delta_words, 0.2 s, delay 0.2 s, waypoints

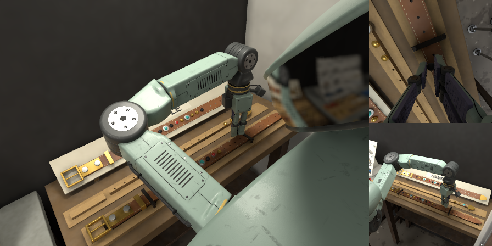R 126 519 637, 0 100 0, 25 0 -97, 11. Base. Camera 576, -5 60 80, 100 8 0

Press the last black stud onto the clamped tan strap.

R right 14 down 12 near 2 tipaway 0 close 11 B500500500
